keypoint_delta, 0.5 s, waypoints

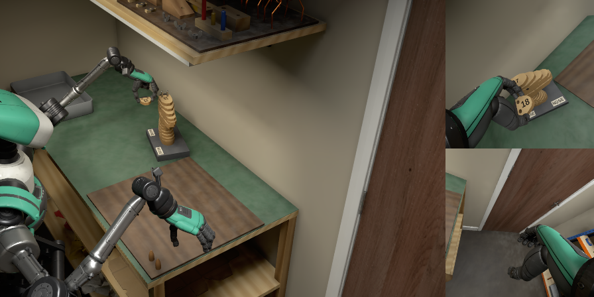R -54 970 995, 1 100 1, 100 -1 5, 61, tips 15 9 124, 21 85 126, 4 85 125, -12 86 122, -28 88 109. L -279 997 1831, 2 100 1, -92 2 -39, 40, tips 15 -18 124, 24 -72 125, 6 -74 125, -10 -43 56, -22 -41 51. Base. Camera 1248, 2 56 83, 100 -3 0

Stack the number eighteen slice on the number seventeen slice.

R500500500496500500505500500t500499500i500500500m500500500r500500500l500500500 L496462565513499509488499493t501479495i499510498m500511497r500500501l500500500 B500500500
